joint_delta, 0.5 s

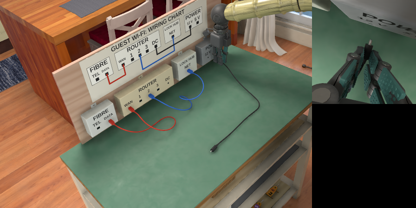R joints 108 18 51 61 -59 -69 17, 977 -135 88, 5 0 -100, 26 -96 1, 12. Torso joints 623. Camera -137 584 970, 73 -24 -64, -42 -90 -13

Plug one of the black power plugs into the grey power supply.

R492489504478507497491488
